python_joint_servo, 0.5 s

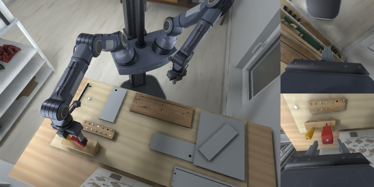R joints 18 42 -23 40 -1 81 4, 558 -550 253, 11 -9 -99, 62 78 0, 65. L joints 2 38 30 119 -52 49 -114, 369 82 89, 0 -1 -100, 0 100 -1, 0. Torso joints 559. Base. Camera 867 -335 988, -48 17 -86, 36 93 -2
right.servo_j([0.315, 0.729, -0.410, 0.705, -0.026, 1.405, 0.072])
right.gripper.move(0.065)
left.servo_j([0.039, 0.669, 0.523, 2.079, -0.906, 0.850, -1.984])
left.gripper.move(0.000)
torso.move(0.559)
base.move(0.000, 0.000, 0.000)

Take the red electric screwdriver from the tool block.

right.servo_j([0.320, 0.740, -0.407, 0.865, -0.030, 1.230, 0.069])
